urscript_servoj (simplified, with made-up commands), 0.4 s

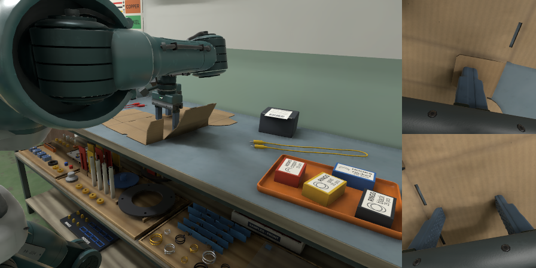R joints 90 -3 -101 66 -85 80 -109, 485 74 15, 0 0 -100, 5 100 0, 75. L joints 96 23 -113 57 107 -75 29, 601 188 23, 1 -3 -100, 3 100 -3, 0. Torso joints 321. Base. Camera -111 -560 307, 73 59 -34, 64 -77 4
right: servoj([1.5757, -0.0528, -1.7697, 1.1467, -1.4843, 1.3913, -1.9033])
right: rq_move(80)
left: servoj([1.6682, 0.3929, -1.9640, 0.9964, 1.8704, -1.3084, 0.5119])
left: rq_move(255)
set_torso([0.321])
set_base([0.000, 0.000, 0.0000])

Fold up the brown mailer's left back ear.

right: servoj([1.5555, -0.0549, -1.7805, 1.1377, -1.4918, 1.3734, -1.9085])
left: servoj([1.7368, 0.4447, -1.9732, 1.0215, 1.9207, -1.3484, 0.4651])
set_torso([0.319])
set_base([0.000, 0.000, -0.0004])
